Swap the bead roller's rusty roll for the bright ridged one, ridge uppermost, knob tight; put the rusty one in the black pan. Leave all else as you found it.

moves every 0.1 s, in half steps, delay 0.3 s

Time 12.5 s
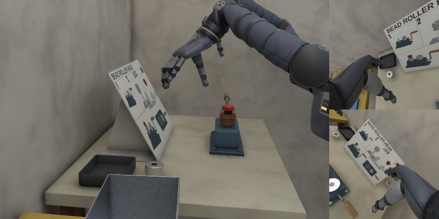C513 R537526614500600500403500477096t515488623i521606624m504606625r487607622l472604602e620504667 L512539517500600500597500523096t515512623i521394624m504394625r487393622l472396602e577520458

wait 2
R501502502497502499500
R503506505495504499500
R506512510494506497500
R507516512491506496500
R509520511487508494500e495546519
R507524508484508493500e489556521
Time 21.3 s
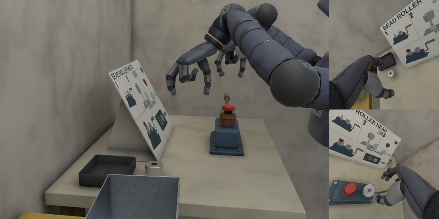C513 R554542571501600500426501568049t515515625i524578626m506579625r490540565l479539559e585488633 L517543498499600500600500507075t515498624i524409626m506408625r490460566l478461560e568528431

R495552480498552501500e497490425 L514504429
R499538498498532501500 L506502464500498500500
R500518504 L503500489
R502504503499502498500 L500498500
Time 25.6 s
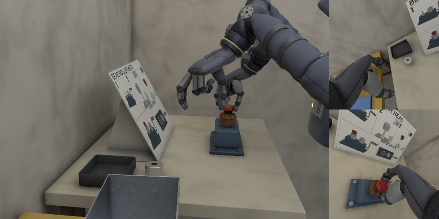C513 R551565560501600500412500547033t515523624i524571625m506571625r490542557l478542551e584484623 L521545475500600500599500513075t515498624i524409626m506408625r490460566l478461560e585533417

R500498500500396500500
R500498500500402500500
R500498500498410501500e512558563
R502498499498416501500
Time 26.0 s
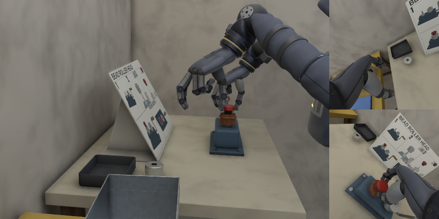C513 R551565560501600500403501475033t515523624i524571625m506571625r490542556l478542551e587495645 L521545475500600500599500513075t515498624i524409626m506408625r490460566l478461560e585533417

R501498497500418500500e482580536
R501498497500416500500e463608524
R501498497500410500500e451622503
R502500499500402500500e448610482
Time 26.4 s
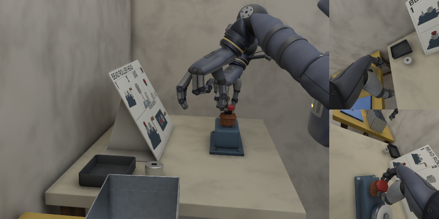C513 R551565560500600500439500421033t515523624i524571625m506571625r490542556l478542551e587510656 L521545475500600500599500513075t515498624i524409626m506408625r490460566l478461560e585533417

R502500499500396500500
R502500499500390500500
R502498499500388500500
R502498499500388500500e448516419
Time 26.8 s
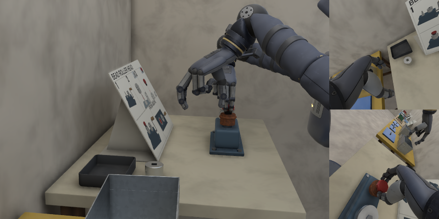C513 R551565560500600500511500401033t515523624i524571625m506571625r490542556l478542551e577531654 L521545475500600500599500513075t515498624i524409626m506408625r490460566l478461560e585533417

R502500499500390500500e454494414
R502498499500390500500
R502498499501388502500e468470410
R502500499501388502500e482434418
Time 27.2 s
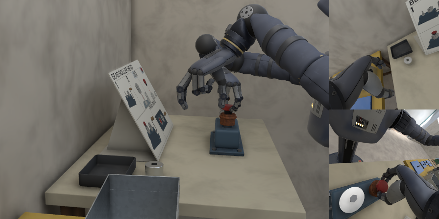C513 R551565560500600499580500440033t515523624i524571625m506571625r490542556l478542551e566535638 L521545475500600500599500513075t515498624i524409626m506408625r490460566l478461560e585533417

R503498498503388501500e496412426
R502498499503390501500e509394425
R503498501503390501500e522388431
R503498501502390503500e528402442
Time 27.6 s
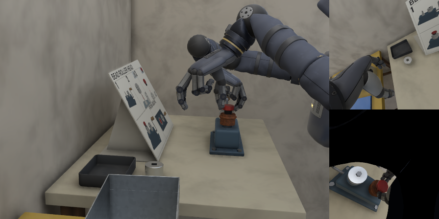C513 R551565559500600499598500518033t516523624i524571625m506571625r490542556l478542551e561524621 L521545475500600500599500513075t515498624i524409626m506408625r490460566l478461560e585533417

R501498502501398502500e524432458
R501498502503416501500e518460475
R501498502503442501500
R501498502501472502500
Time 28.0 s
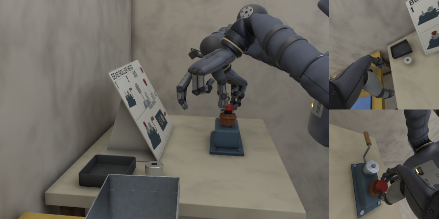C513 R551565559500600499564501577033t516523624i524571625m506571625r490542556l478542551e565505609 L521545475500600500599500513075t515498624i524409626m506408625r490460566l478461560e585533417

hold
hold
R501498502501502502500t502531490i498485496m499486495
R501498502501504502500t500511498i499495499m500495499
